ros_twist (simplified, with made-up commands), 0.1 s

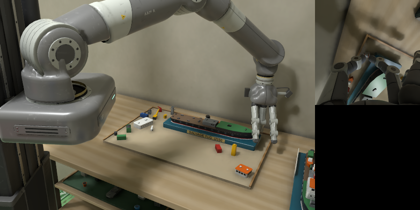R 646 405 45, 0 0 -100, -5 -100 0, 6, tips 0 -16 176, 30 125 157, 0 13 178, -30 125 157. Base. Camera 332 -660 567, -6 92 -39, 100 7 1

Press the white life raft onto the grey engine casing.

twist: {linear: {x: 0.000, y: 0.000, z: 0.000}, angular: {x: 0.00, y: 0.00, z: 0.00}}
gripper: {position: 0.008}
thumb: {thumb_x: 0.000, thumb_y: 0.000, thumb_z: 0.000}
index: {index_x: 0.000, index_y: 0.000, index_z: 0.000}
middle: {middle_x: 0.000, middle_y: 0.000, middle_z: 0.000}
ring: {ring_x: 0.000, ring_y: 0.000, ring_z: 0.000}
cmd_vel: {linear: {x: 0.000, y: 0.000}, angular: {z: 0.00}}
